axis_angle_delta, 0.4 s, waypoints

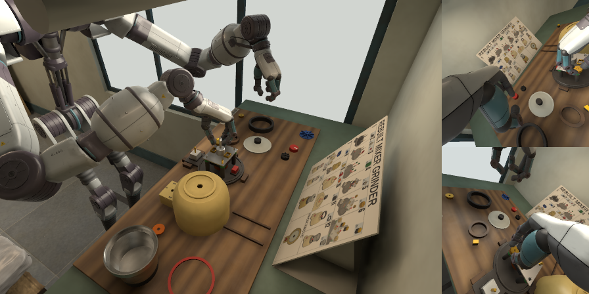R 663 84 115, 0 0 -100, 85 53 0, 12, tips 17 42 152, 34 73 154, 8 76 155. L 740 304 196, 0 0 -100, -87 50 1, 13, tips 24 -35 133, 26 -82 136, 9 -55 92. Base. Camera 1026 -508 629, -40 67 -62, 87 50 -2

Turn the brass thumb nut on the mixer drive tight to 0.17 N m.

right position: 0.1 -0.1 -0.1; rotation: -0.02 -0.02 -1.00 20.5; gripper: 0.0; thumb: 1.0 2.9 -1.1; index: -0.4 -1.5 -0.6; middle: -0.1 -1.6 -0.8
left position: 0.0 0.0 0.0; rotation: 0.15 -0.18 0.97 0.5; gripper: 1.4; thumb: 0.0 0.0 0.0; index: 0.0 -0.1 0.0; middle: 0.0 0.0 -0.1
base: 0.0 0.0 0.0
